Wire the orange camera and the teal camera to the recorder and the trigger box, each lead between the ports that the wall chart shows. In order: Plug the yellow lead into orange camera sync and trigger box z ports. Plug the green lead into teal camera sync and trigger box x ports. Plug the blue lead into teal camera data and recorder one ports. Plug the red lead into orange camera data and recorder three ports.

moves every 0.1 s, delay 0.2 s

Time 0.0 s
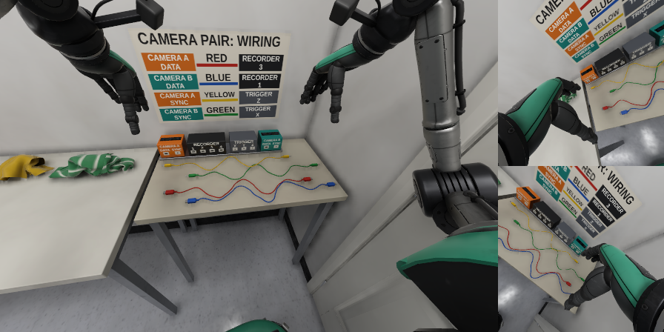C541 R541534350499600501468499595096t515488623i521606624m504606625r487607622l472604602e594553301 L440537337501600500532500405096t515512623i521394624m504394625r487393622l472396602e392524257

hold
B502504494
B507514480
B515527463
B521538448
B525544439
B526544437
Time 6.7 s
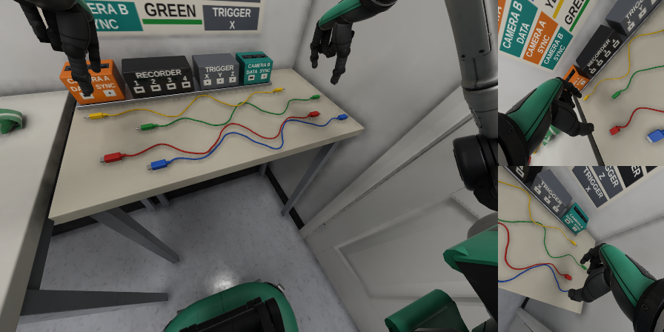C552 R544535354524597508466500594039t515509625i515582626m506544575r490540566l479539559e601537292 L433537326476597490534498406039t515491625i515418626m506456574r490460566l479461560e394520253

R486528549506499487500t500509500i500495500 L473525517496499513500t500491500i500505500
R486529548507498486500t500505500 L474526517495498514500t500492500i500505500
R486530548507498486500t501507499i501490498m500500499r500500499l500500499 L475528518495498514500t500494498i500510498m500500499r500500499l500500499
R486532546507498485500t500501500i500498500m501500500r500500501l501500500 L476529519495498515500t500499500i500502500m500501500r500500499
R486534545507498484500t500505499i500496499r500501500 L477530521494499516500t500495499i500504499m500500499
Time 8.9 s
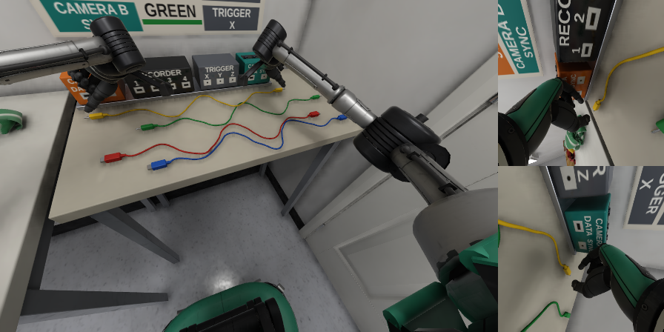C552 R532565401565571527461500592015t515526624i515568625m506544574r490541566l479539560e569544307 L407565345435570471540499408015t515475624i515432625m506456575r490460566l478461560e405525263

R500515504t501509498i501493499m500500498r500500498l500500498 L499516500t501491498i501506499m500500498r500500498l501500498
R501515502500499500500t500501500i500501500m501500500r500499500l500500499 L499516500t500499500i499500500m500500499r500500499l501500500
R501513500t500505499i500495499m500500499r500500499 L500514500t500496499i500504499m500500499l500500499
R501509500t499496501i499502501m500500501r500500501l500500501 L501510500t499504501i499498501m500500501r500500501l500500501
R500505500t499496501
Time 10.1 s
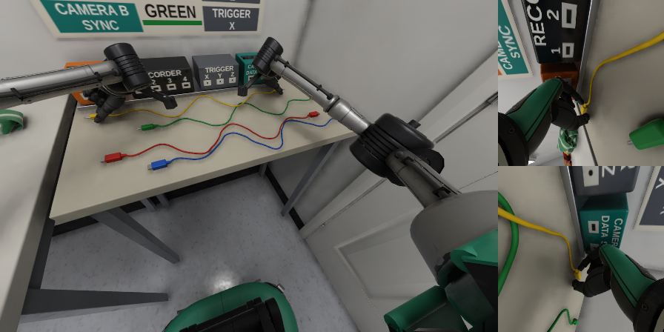C552 R532572403565571528460500592012t514528625i515564625m506543574r490540566l478539559e569547307 L407573346435570472540500408010t514471624i515435625m506457574r490460566l479461560e405529263

R501504500t501505500i501494500 Lt501496500i501506500
Rt501505500i501494500 Lt500496500i501507500
R501504500499500500500t500506499i501492499 Lt500496500i501508499
Rt500502500i501491499 Lt500496500i501510499
R501502499499499500500t500505498i501491497 L500502499t500499499i501507498
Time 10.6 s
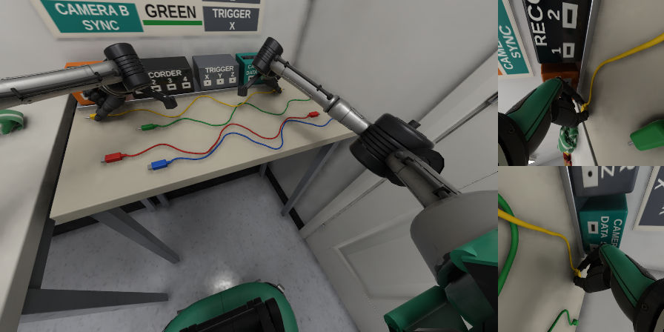C552 R532572403565571529460500592002t515536625i515562627m506543574r490540566l478539559e569547307 L407573346435570472540500408002t515465624i515438627m506457574r490460566l479461560e405529263

R502492495499496500500t501509496i502487495m500500498r500500497l500500498 L501497497499503499500t501495498i502511497m500500499r500500499l500500499
R503480490499492500500t502514495i503484494m500500497l501500497 L503490494499508499500t501489496i502515494m500500497r500500497l500500497
R501470486500487500500t502515495m500500497r500500497 L504483492500514500500t502485495i503515494l501500497e481488485
R498469483500482500500t502514496i502488496m500500497r500500497l501501497 L505481491500517500500t501489497i502510497m500500497r500500497
R494474482499480500500i502486495m500500497r500500497 L505485492499519499500t501491498i501508498m500500497r500500497l501499498
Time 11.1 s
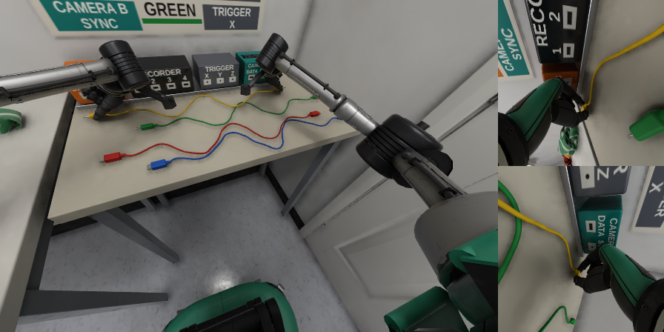C553 R533569401563571532454500589000t515536624i516558626m506544572r490540564l479539558e573547305 L407572345434571475535499406000t515465624i516443626m506456573r490460565l479461558e403528261

R492479484499480500500m500500497r500500497l500500498 L505488495499520499500t501493498i501506498m500500497l500500498
R489484485499480500500m500500497r500500497l500500498 L505489496500520500500t501492497i501509497m500500497r500500497l500500498
R487486484499481501500m500500497l500500498 L505490496500519500500t501493498i501507498m500500497l500500498
R485489484499481501500t502514495m500500497r500501497l500501498 L505492496500519499500i501508498m500500497r500499498l500499498
R484491485500480500500 L505493497500519499500i501507498
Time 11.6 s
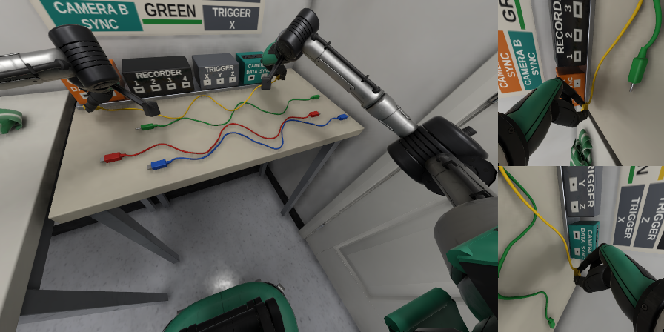C552 R529556393549570552427500568000t515537625i516559626m506544568r490540560l479540554e586544301 L410564342429570499501499400000t515464624i516442626m506456568r490460560l479461555e392524251

R483495486500480500500m500500497l500501499e511495495 L505495498500519499500i501508498r499498499e487497480
R482497487499480501500m500501498r499501499l500501499 L505497499500520500500t501491497i501509497m500499499l500499499e488497481
R481499489499480501500 L504498499500520500500t501492498i501508498
R480502490499480500500 L503499500500519499500
R480504492500480500500m500500499r500502499 L502500501500519499500t501491497i501509497
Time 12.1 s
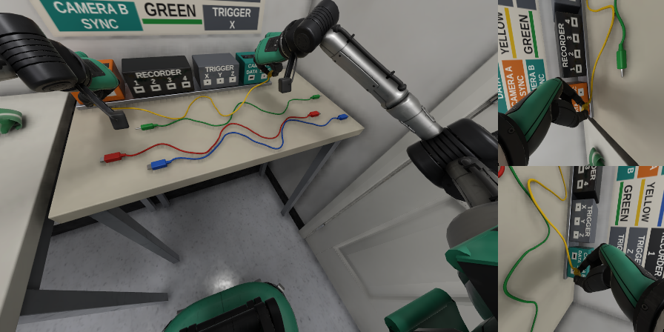C552 R520552387530570564409500542000t515537624i516559626m507544564r491541557l478541552e592542298 L412560342432571521470500405000t515464624i516442626m507456565r490459558l479460553e385523241

R481505494500480501500 L502501502500520500500t501490497i502511496r500499499
R481507496499480501500 L501502503500520500500t501489496i502512495m500500499r500499498l500500499
R482510498499481501500 L501504503499520499500t501487496i502513496
R482512500500480500500 L500506504499520499500t502486495i503514495m500500498
R484513502500480500500 L498506504500519499500
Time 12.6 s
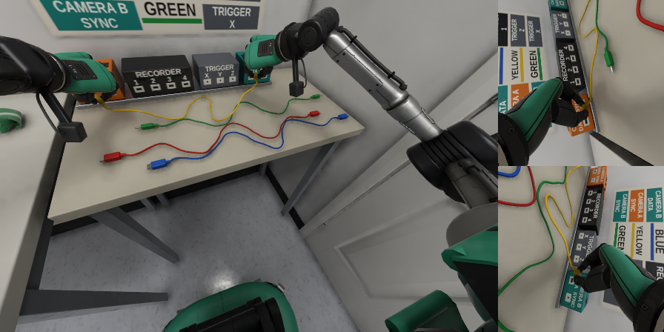C553 R509553382505571571400500507000t515537624i516559626m507545563r490543556l478542551e591543298 L415560344444570543438499421000t515464624i516442626m507455565r490458558l478459552e380524232

R486514505500480501500 L497507505500519500500
R488515508500481501500 L496507506500519500500t501488496i501514495
R491515510500485500500 L496507507500516500500e501501502
R492514510500489500500t502512496i502488496 L497507506500511500500
R496508506500494500500t501508498i501492498 L499504504500506500500t502489497i502512496
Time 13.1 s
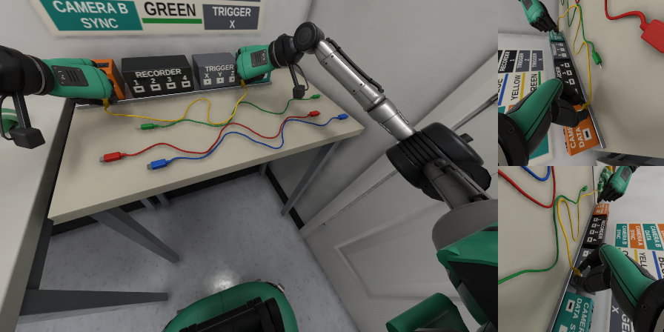C553 R499561384478571567405499469000t515537624i516559626m507545562r490543556l478542551e584547301 L414564347464571561413499450000t515463624i517442626m507455563r490457556l478459551e379525229

Rt501506498i501493498m500500502r500499501l500500501 Lt501493498i501508498
Rt501507498r500499502 Lt501494498i501507498m500500501
Rm500500503l501499501 Lm500500502r500500501l501500501
Rl501499501 Lm500501503r500500502
Lt501493498l501500502
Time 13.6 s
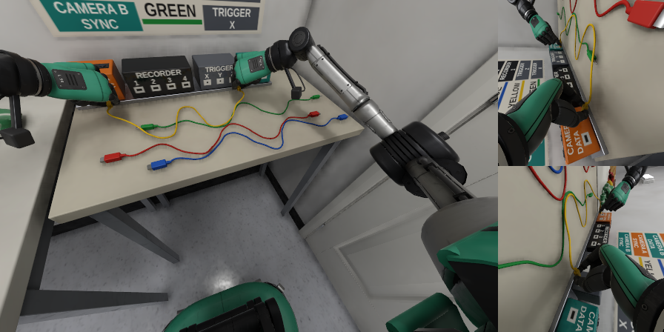C552 R496565387471571564409500459000t515537625i516559626m507545564r490542557l478542552e579548303 L414566349471571564409499460001t516464624i516441626m507455563r490457556l478459551e380526230

hold
R501500501
hold
hold
hold
R496497503501499500500 L498497504500502500500
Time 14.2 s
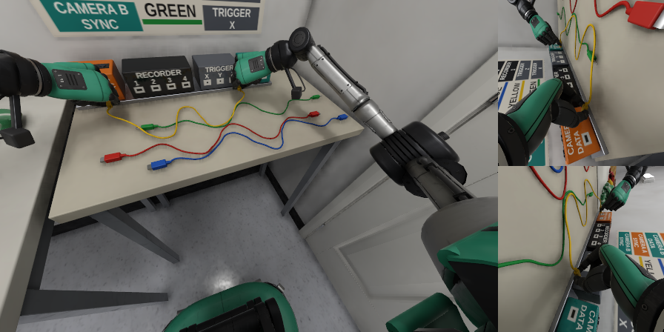C552 R497565387471571564409500459000t515537625i516559626m507545566r490542558l479541553e579548303 L414566349471571564409499460000t516464624i516442626m507456566r490457558l479459553e380526230

R493495507501498500500 L497495508500504500500
R494496507501498500500 L497496508
R497498505 L498499505
R498499503 L498499503
R498499503 L498499503
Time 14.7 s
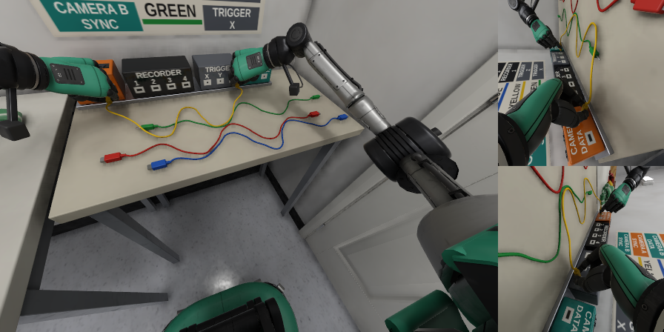C552 R495564390470570564410500457000t515537625i516559626m507545566r490542558l479541553e576547305 L413565352474571565407499463000t516464624i516442626m507456566r490457559l479459553e381527232

L499500502
hold
hold
hold
R500500502t501510497i502491497 L499500502t501491497i502509497
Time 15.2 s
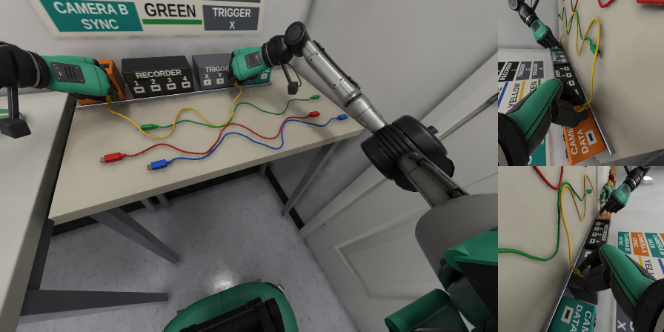C552 R494564391470570564410500457000t516537625i516559626m507545566r490542558l479541553e574547305 L413565353473571565407499463000t516464624i516442626m507456566r490457559l479459553e381527233

R499500504m500500499 L498500504t501490497m500499499r500500499l500500499
R498500505i501490497m500500498r500500499l500501499 L497500505i501509497m500499498r500500498
R498500505t500511497i501489497r500501499 L497501505t500489496i501511496l500500498
R498501505t500513496i501488496 Lt500487496i501513496
R499501504t500514495i502485495m500500499r500501499l500500499 L498501503501500500500t500485495i502515495m500500499
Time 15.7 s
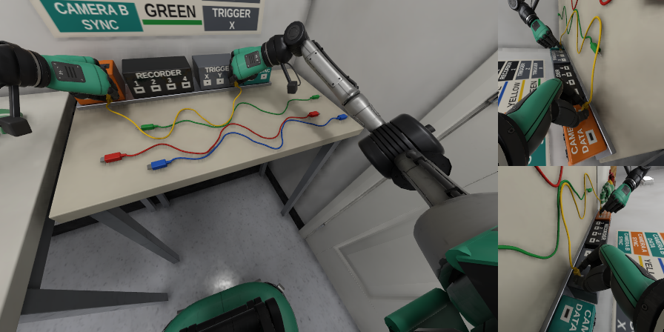C552 R494564392470570564410500457000t516537625i516559626m507545565r490542558l478541552e573547306 L412565354474571565407499463000t516464624i516442626m507455565r490457558l478459552e381527235

Rt501516494i503483494 L498500502t501484495i503517494r500499499
Rt501518493i503482493 Lt501483494i503519493
Rt501519492i504480492 Lt502482493i504520492
hold
Rt501522491i503477490 Lt502479491i504524490
